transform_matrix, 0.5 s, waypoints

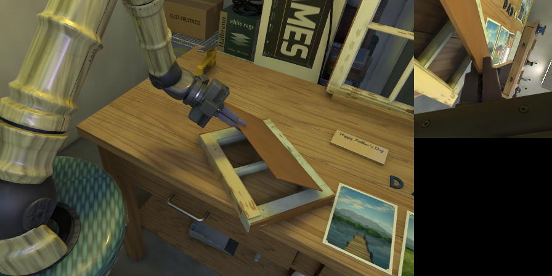R 499 220 152, 77 -40 -49, 57 9 82, 3. Camera 252 -325 632, 21 71 -67, 97 -24 5
matrix: 0.284 0.567 0.773 0.499 0.912 0.090 -0.400 0.220 -0.297 0.819 -0.492 0.152; gripper: 0.003

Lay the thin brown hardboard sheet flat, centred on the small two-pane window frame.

matrix: 0.284 0.564 0.775 0.499 0.911 0.092 -0.401 0.220 -0.297 0.821 -0.488 0.132; gripper: 0.000
